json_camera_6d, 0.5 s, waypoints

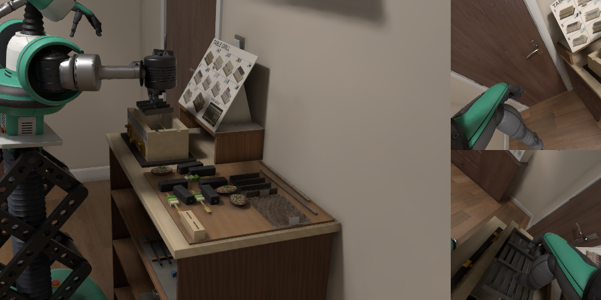R -268 -174 2009, 2 93 36, -38 -32 87, 28, tips 15 17 124, 16 75 125, 6 45 63, -10 43 56, -22 41 51. L -587 -489 2237, -5 94 34, -84 15 -51, 96, tips 15 12 123, 21 -106 124, 4 -106 125, -13 -107 122, -28 -104 102. Base. Camera 1525, 5 -94 -34
{"right": {"position": [-0.268, -0.174, 2.009], "rotation": [-0.925, 0.152, -0.348, -0.379, -0.322, 0.868], "gripper": 0.028, "thumb": [0.015, 0.017, 0.124], "index": [0.016, 0.075, 0.125], "middle": [0.006, 0.045, 0.063], "ring": [-0.010, 0.043, 0.056], "little": [-0.022, 0.041, 0.051]}, "left": {"position": [-0.587, -0.489, 2.237], "rotation": [0.533, 0.313, -0.786, -0.845, 0.147, -0.515], "gripper": 0.096, "thumb": [0.015, 0.012, 0.123], "index": [0.021, -0.106, 0.124], "middle": [0.004, -0.106, 0.125], "ring": [-0.013, -0.107, 0.122], "little": [-0.028, -0.104, 0.102]}, "base": [0.000, 0.000, 0.000]}

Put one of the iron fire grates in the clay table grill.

{"right": {"position": [-0.279, -0.183, 2.031], "rotation": [-0.926, 0.162, -0.342, -0.377, -0.327, 0.867], "gripper": 0.012, "thumb": [0.017, 0.044, 0.118], "index": [0.018, 0.049, 0.118], "middle": [0.006, 0.045, 0.063], "ring": [-0.010, 0.043, 0.056], "little": [-0.021, 0.041, 0.051]}, "left": {"position": [-0.588, -0.489, 2.236], "rotation": [0.534, 0.313, -0.785, -0.844, 0.148, -0.515], "gripper": 0.096, "thumb": [0.015, 0.012, 0.123], "index": [0.021, -0.106, 0.124], "middle": [0.004, -0.106, 0.125], "ring": [-0.013, -0.107, 0.122], "little": [-0.028, -0.104, 0.102]}, "base": [0.000, 0.000, 0.000]}
